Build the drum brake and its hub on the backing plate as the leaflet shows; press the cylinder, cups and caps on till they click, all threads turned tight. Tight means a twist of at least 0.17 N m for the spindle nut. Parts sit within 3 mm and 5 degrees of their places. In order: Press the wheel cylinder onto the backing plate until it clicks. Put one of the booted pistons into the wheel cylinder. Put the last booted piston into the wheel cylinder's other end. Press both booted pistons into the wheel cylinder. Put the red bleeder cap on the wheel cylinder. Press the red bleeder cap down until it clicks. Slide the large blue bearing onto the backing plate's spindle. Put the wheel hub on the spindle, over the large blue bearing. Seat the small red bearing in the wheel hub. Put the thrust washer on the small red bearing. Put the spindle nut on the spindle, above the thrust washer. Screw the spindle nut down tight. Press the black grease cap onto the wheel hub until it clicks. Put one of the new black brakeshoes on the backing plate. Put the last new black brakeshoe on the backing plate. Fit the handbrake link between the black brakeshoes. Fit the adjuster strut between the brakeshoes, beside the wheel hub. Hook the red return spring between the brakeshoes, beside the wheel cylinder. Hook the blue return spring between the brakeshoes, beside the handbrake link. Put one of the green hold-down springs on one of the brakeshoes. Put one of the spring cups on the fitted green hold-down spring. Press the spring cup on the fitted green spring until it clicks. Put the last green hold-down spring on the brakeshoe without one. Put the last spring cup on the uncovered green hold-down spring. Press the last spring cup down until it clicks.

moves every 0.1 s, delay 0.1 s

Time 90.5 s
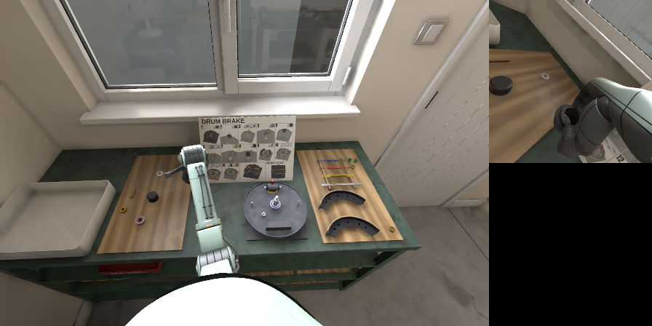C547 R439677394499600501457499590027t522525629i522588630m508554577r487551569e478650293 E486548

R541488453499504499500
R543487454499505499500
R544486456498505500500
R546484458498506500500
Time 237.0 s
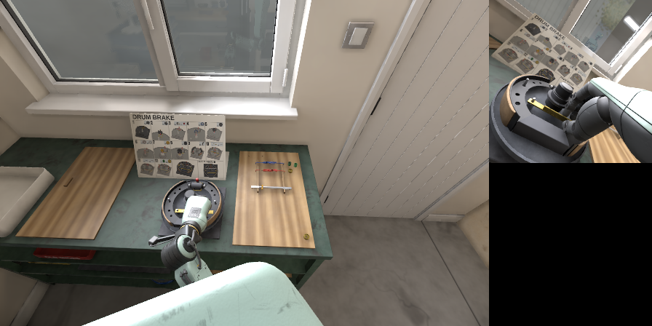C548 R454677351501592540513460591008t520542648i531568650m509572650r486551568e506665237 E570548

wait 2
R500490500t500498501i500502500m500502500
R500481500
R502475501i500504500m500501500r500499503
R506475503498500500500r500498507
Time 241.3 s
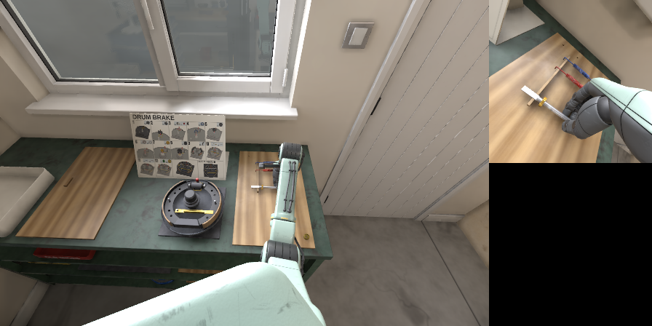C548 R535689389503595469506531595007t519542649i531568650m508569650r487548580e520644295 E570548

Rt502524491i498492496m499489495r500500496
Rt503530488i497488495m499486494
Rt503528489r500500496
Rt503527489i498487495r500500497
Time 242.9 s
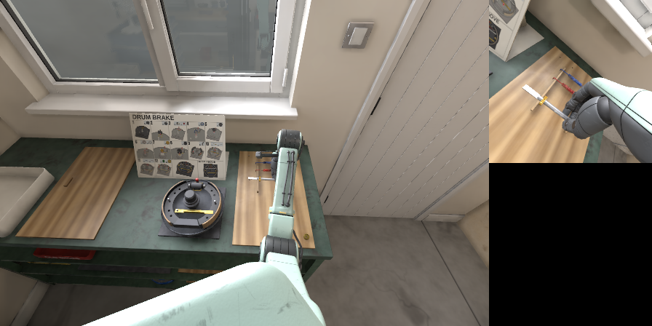C548 R530673388504595470506530595003t520545648i531568650m509568650r487551568e519642298 E570548

R449481490502499501500
R445484489502499501500
R443485489502499501500
R443487489502499501500
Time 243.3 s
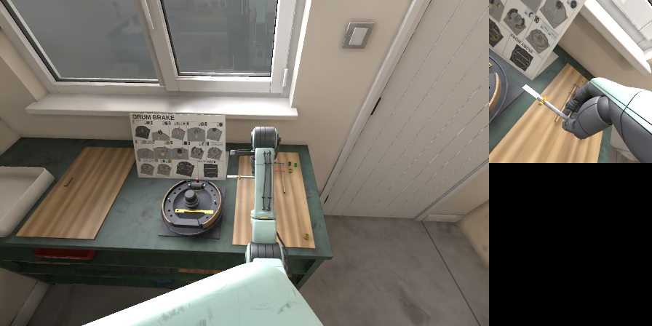C548 R507664384503597474504526597003t520545648i531568650m509568650r487551568e510645295 E570548

R443490489502499501500
R443493489502499501500
R442495489502499502500
R443497489502499502500
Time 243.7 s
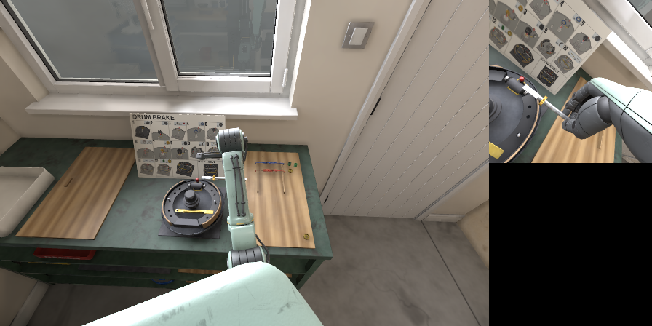C548 R482661379503597478503522598003t520545648i531568650m509568650r487551568e499646293 E570548

R443499489502498501500
R449505490502499501500
R459514492502499501500
R474521494
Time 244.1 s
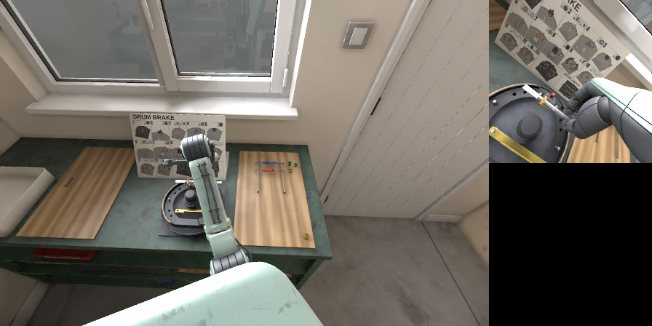C548 R458662375502598481501519598003t520545648i531568650m509568650r487551568e488646289 E570548

R489522497
R498516500
hold
R501501500
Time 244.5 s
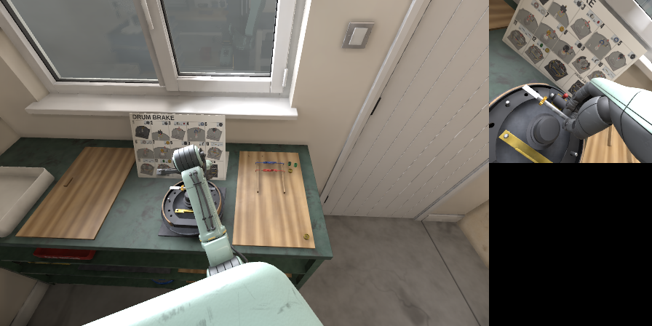C548 R453670374502598482500518598003t520545648i531568650m509568650r487551568e486649285 E570548

Rt504527489
R500500499500500501500
R500502500500501500500
R500506500500503498500
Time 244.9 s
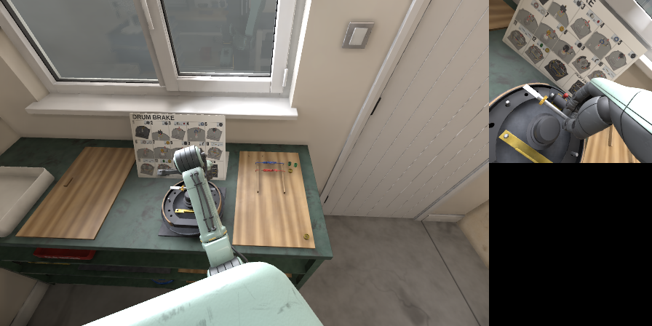C548 R453670374502598482500518598003t521545648i531568650m509567650r487551568e487649285 E570548

R500509499500504498500
R500509499
R500508499500501499500
R500507499
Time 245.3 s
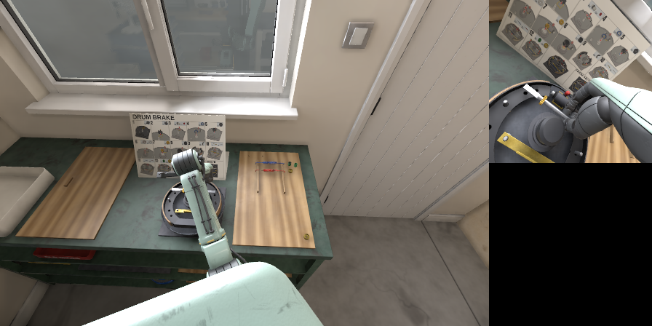C548 R453674374503598481505518598003t521545648i531568650m509567650r487551568e486649284 E570548

R500505499
hold
hold
hold
R499501499500499501500
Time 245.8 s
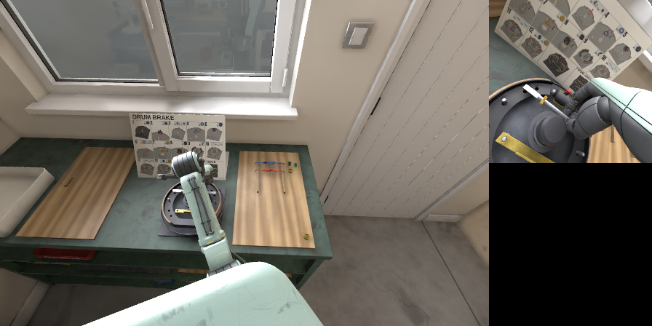C548 R453676373504598481505518598003t521545648i531568650m509567650r487551568e486650283 E570548

R499502499500498502500
R500504499
R500506499
R499504499
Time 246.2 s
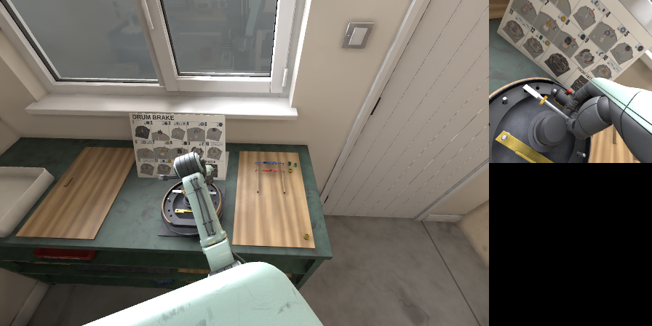C548 R454677373503598481503519598003t520545648i531568650m509567650r487551568e487650283 E570548

hold
R499501499
hold
Rt503520493i498490496m498490495
Rt501507498i499497499m499496499
Rt500499500i500501500m501500500
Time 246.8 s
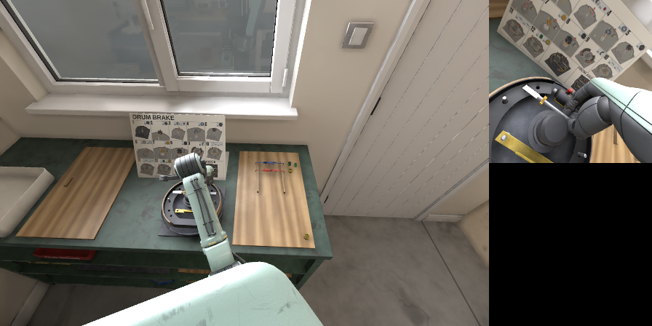C548 R454677374503598481503518598004t520545648i532568650m509568650r487551568e487650282 E570548

Rm501501500
Rt500499500
Rt501499500i500501500m500501500
Rt501497500i500502500m500502500
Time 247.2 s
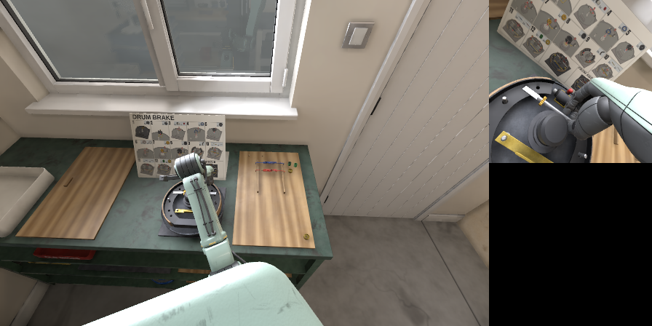C548 R453678374503598481503518598007t520543649i532570650m510570651r487551568e487650282 E570548

Rm500502499
Rt501497500
Rt501496500i500499499
Rt502496500m499502500
Rt502496501i500499500
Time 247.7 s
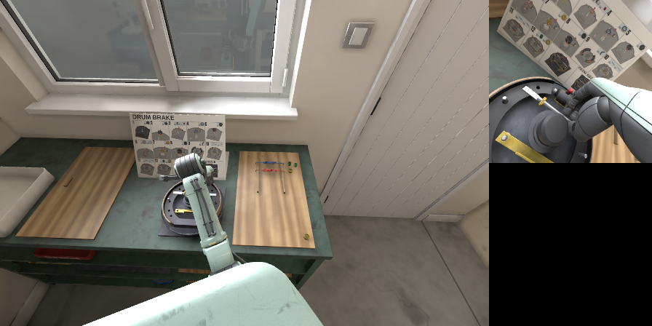C548 R453678374502598482503518598010t519542648i532571649m510571649r487551568e487650282 E570548

hold
Rm500501501
Rt503497501
R499499499m501501501
R500491499m501501501
R500480500t503497501
R500470501t503498501m500499500
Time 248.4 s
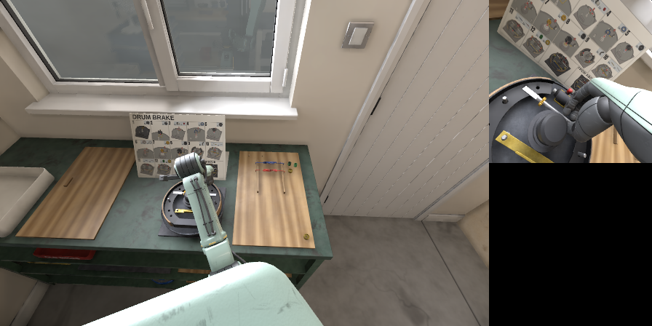C548 R454676373503598481503518598012t520540648i532571650m510572650r487551568e487650283 E570548

R501466500m500499500r500500501
R501469500t498502500m499500500r500498505
R500476500i499501500r500499506
R500486500r500499506
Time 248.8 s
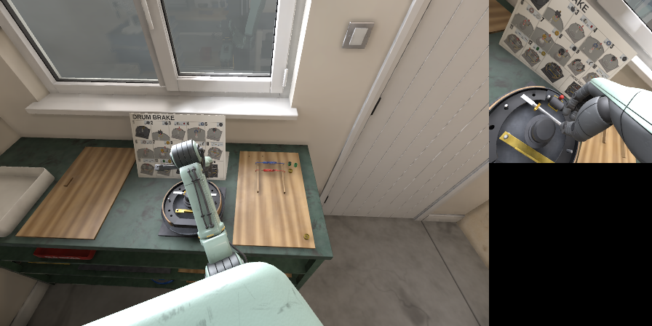C548 R454663374502598482503518598013t522539649i532571650m509572650r487551569e485647288 E570548

Rr500499506
Rr500499505
Rr500499504
Rt499500500
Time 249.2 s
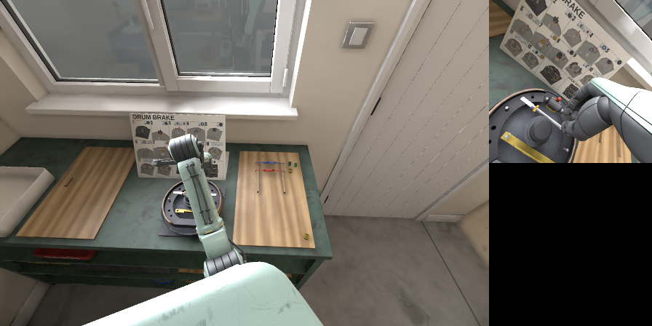C548 R454659374502598482503518598012t520540649i531572650m509572650r487549577e485646289 E570548

Rt499494501i500508502m499496497
Rt499479503i498525504m498484482
Rt499461502i496541502m498479461
R500500500t500456498i493542497m499486450
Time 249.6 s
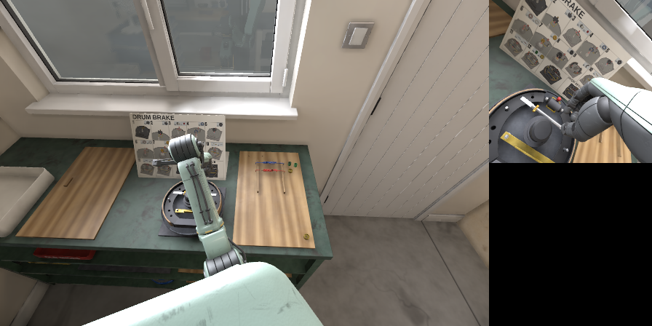C548 R454659374503598481503518598021t519533650i530582652m508565644r487548579e485646289 E570548

Rt501468495i493527494m501498461
Ri493512496
hold
hold
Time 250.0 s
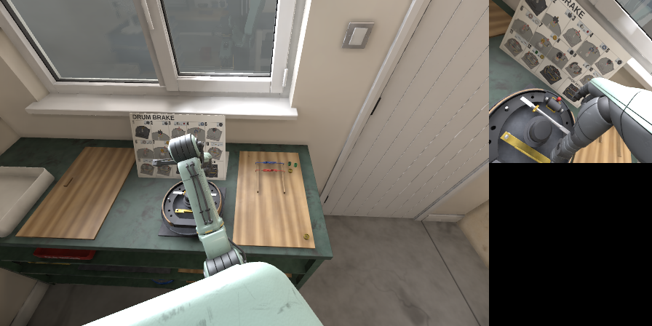C548 R454659374503598481503518598080t520489648i522624649m507553591r487548579e485646289 E570548

hold
R510503504501500501500t500506501i500498500
R522506510502500502500t500510501i500495501
R533509515502501504500t500512501i500493501
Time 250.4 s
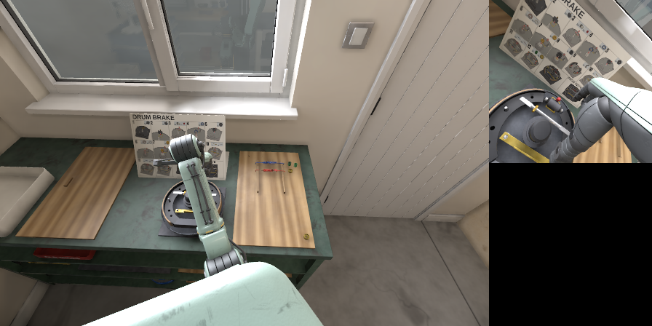C548 R456660374502598482503518598080t520489648i520624649m508553590r487548579e486646289 E570548

R542512518503501505500t500511500i500491501
R548514520503501506500t499511500i499490501
R552515522503501506500t499510499i499490500
R553515523504501506500t500509496i500490500
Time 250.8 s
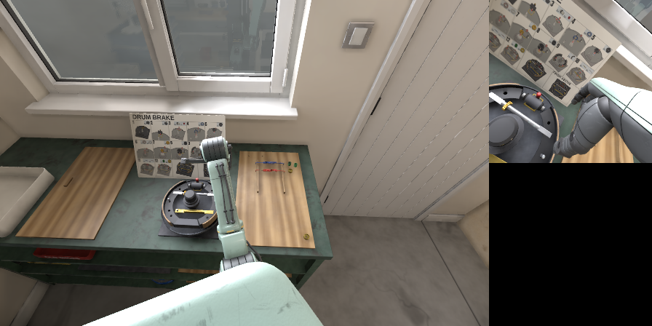C548 R472665382495599486503515599060t520504649i520613650m508553590r487548579e496648289 E570548

R553516523504501506500t501510489i501489496
R552516523504501506500t502511483i501489491
R553515523504501506500t501507488i501490486
R553515523504501506500t501506491i502492485
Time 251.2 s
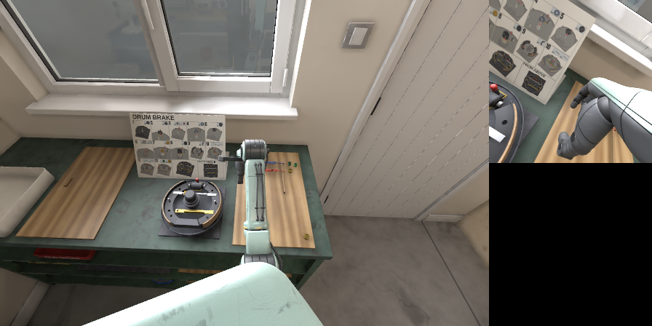C548 R495672393485598490503510599037t521519638i520598646m508553590r487548579e508649290 E570548

R553515523504501506500t501507496i502492490
R552515523505501506500t501509497i502491495
R552515523505502506500t500509499i501490499
R548514521504502505500t500505500i501490500
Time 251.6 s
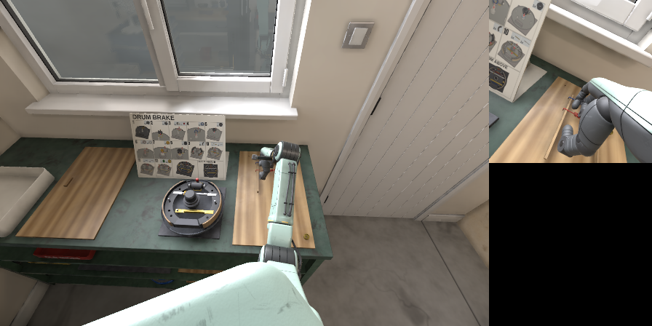C548 R518679403476597496503505600023t522528629i522586630m508553590r487548579e520645294 E570548

R541512519503501504500t500503500i500495500
R531509514503501503500t500505500i500496500
R522506510502501502500t500497499i500498499m500500499
R510503505501500501500t501502498i502492497m500500497r500500498
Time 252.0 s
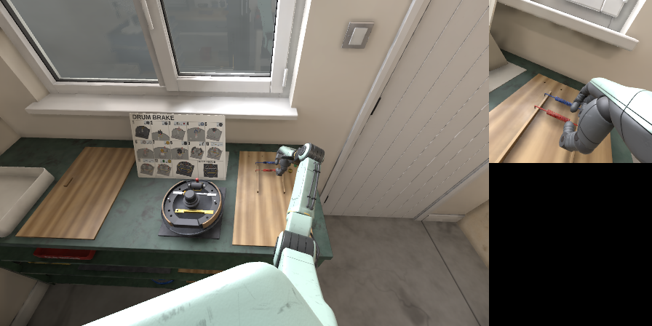C548 R536684411468595501505501600011t522534629i523577631m508553590r487548579e530639299 E570548

R503500502t500499500i500499500m501500500r500500501
Rt500503501m500500501r500500501
Rt500500501i500501501r500500501
R498501500t500506498i501494498m500500498r500500498
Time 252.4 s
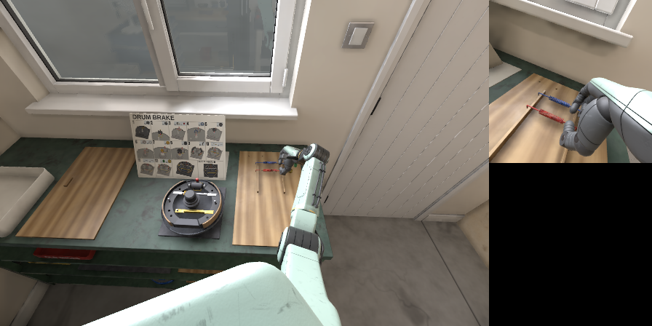C548 R539685413467595501504500600009t522535628i524574630m508553589r487548580e532637301 E570548

R494505500t500502500i500501500m500500501r500499500
R491510500t500504499i500498499m500499500r500500499
R490513500t500499501i499504501m500500502r500500501
R492512501
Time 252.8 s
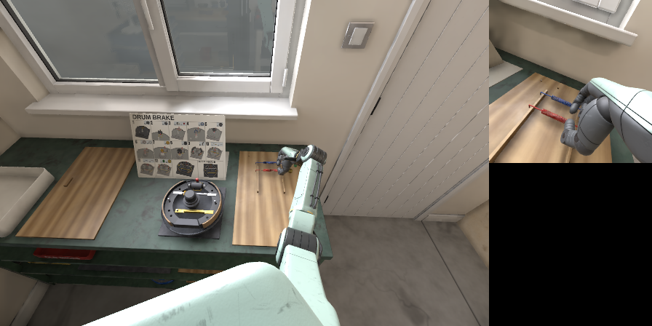C548 R537687413468595501504500600005t522538628i524573629m508552589r487548579e531638300 E570548

R494510501
R496509500
R498505500
hold
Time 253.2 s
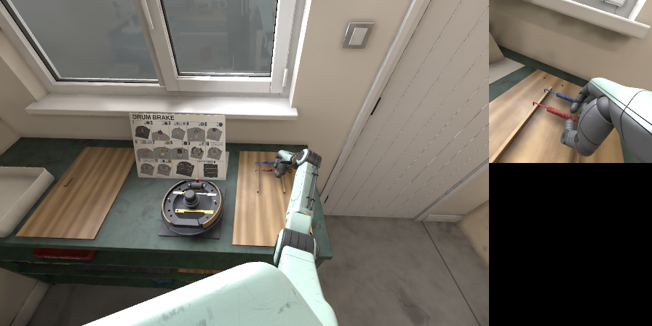C548 R534692413468595501504500600007t522537629i524575630m508552590r487548580e529638300 E570548

hold
Rt500503500i500499500
Rt500506500i501496500
hold
Ri500496500
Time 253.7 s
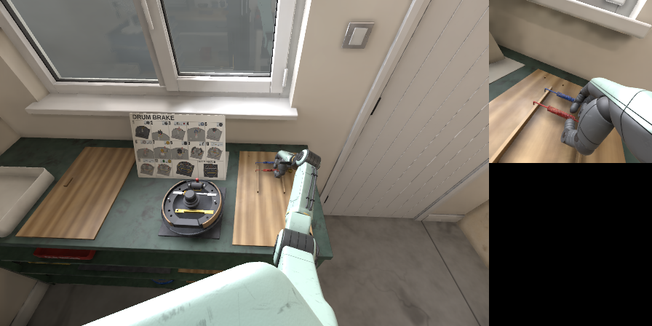C548 R534692413468595501505500600004t522540629i524574630m508552590r487548580e529638300 E570548

Rt500502500i500496500
Rt500502500i500496500
Rt500499500i500500501
Rt500502498i500497498m500500499r500500499
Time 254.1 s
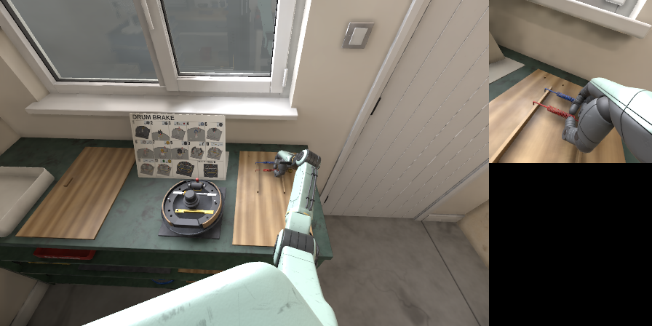C548 R534692413468595501505500600000t522544629i524570631m508552590r487548580e529638300 E570548

Rt500506496i501494496m500499496r500500497
Rt501507496i502492496r500500496
Rm500500496r500500496
Rt501509496i502491496m500500496r500500497
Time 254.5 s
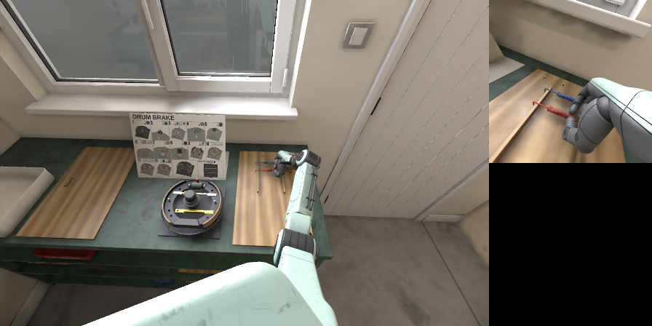C548 R534692413468595501505500600000t522543628i524570630m508552587r487548577e529638300 E570548

Rm500500496r500500497
Rm500500496r500501497
Rt501510495i501491495m500500496r500501497
R500499500i501490495m500500496r500501497
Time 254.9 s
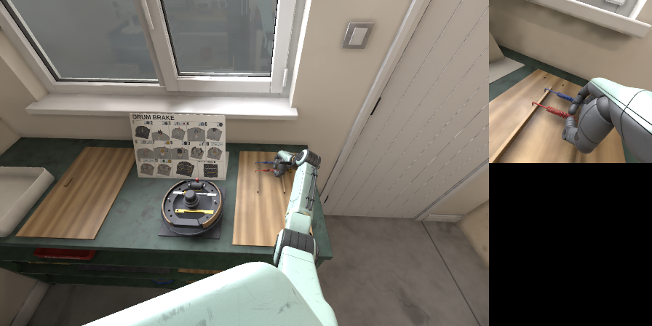C548 R534692413468595501505500600000t523543628i525569631m508552582r487549573e529638300 E570548

R500492500m500500496r500501497
R500484500m500501497r500501497
R500480500
R499479499m500502499r500502499
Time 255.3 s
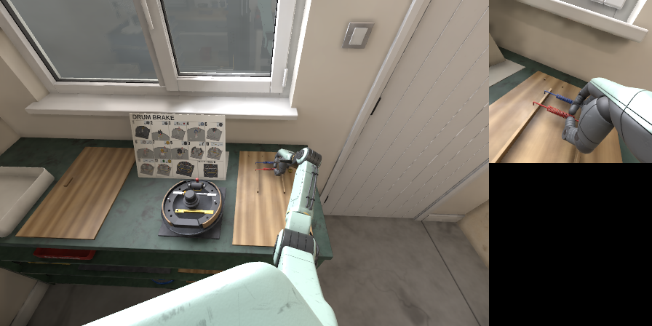C548 R534689413468595501505500600000t523543629i524569631m508552577r487550569e529638300 E570548

R495475498
R489473495
R474475489
R459479483500501501500
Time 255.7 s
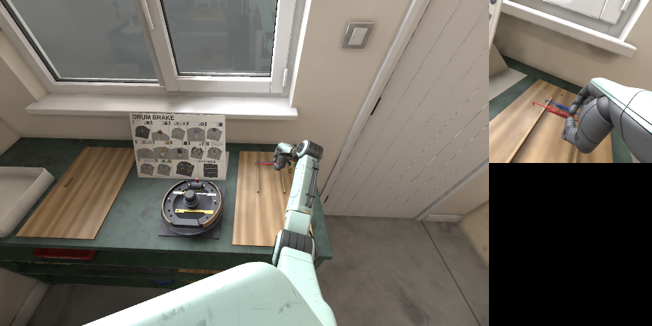C548 R531678412468595502505500600000t523543629i524569631m508554576r487552568e528639299 E570548

R449483479
R445486477
R444486476500500501500
R444486476500501501500
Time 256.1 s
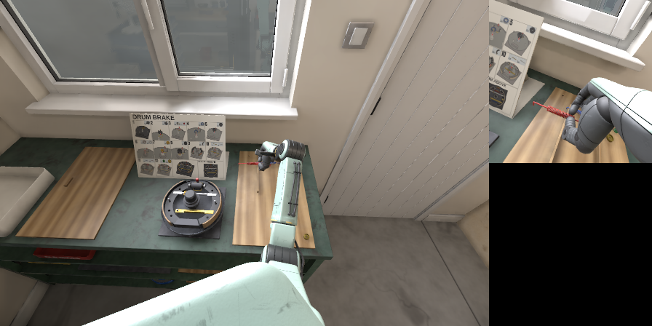C548 R511670404468595503506499600000t523543629i524569631m508554576r487552568e518647292 E570548

R444487477500501501500
R443487477
R443490476500500501500
R443494476
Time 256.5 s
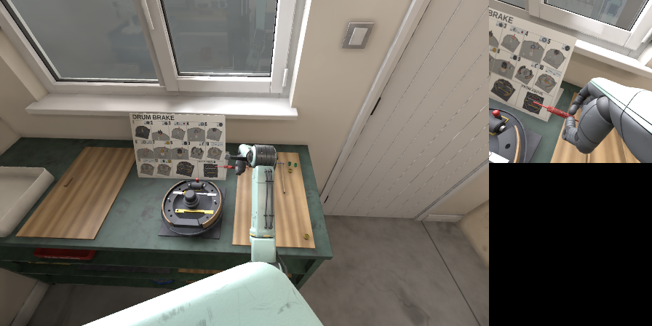C548 R487664393467594504508498600000t523543629i524569631m508554576r487552568e508652284 E570548

R443499476500500501500
R444503477
R453512480500500501500
R465521485
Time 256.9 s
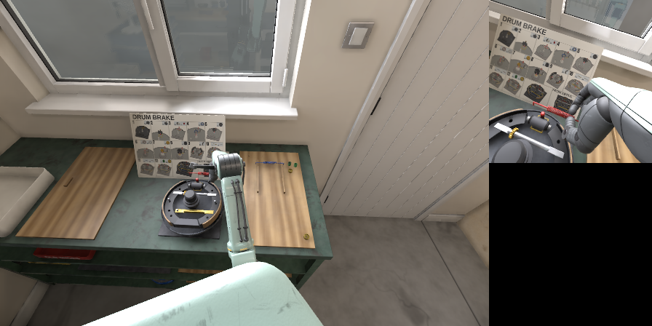C548 R462663383467594505508498600000t523543629i524569631m508554576r487552568e499655277 E570548

R480524491
R492522497500500501500
R499513500
hold
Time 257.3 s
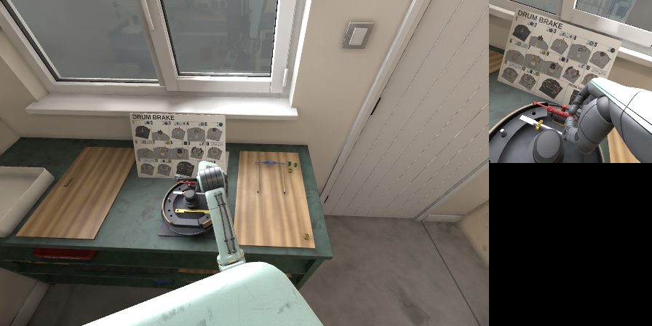C548 R451672379466594505509498600000t523543629i524569631m508554576r487552568e496657271 E570548

hold
R500500499
hold
hold
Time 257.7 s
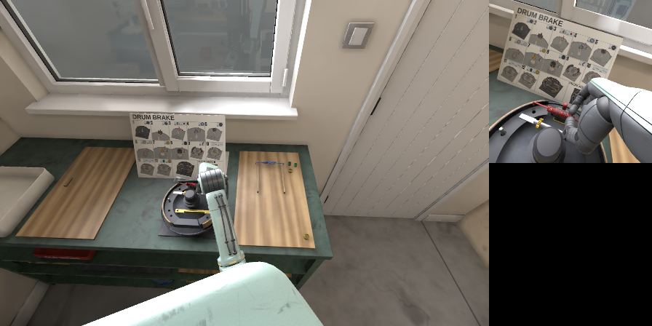C548 R451674379466594505509498600000t523543629i524569631m508554576r487552568e497657271 E570548

R501503501497500499500
R501506502494500499500
R500508503492500498500
R500508502492500498500
